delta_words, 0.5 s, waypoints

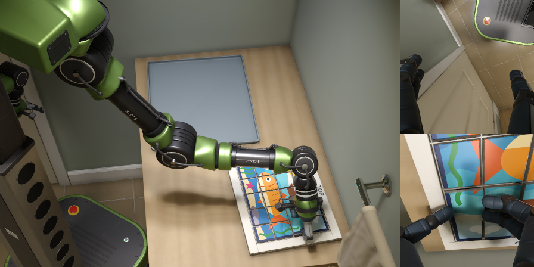R 285 1423 763, 0 100 0, -17 0 98, 38, tips 0 -28 128, 12 27 130, -12 27 131. L -616 1489 1190, 9 98 19, -45 21 -87, 126, tips 0 75 145, 12 -74 147, -12 -74 147. Base. Camera 2253, 0 79 61, 100 0 0

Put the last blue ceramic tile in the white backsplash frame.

R down 7 tipaway 0 open 4t500498500i500503500m500503500 L tipaway 0 B500500500
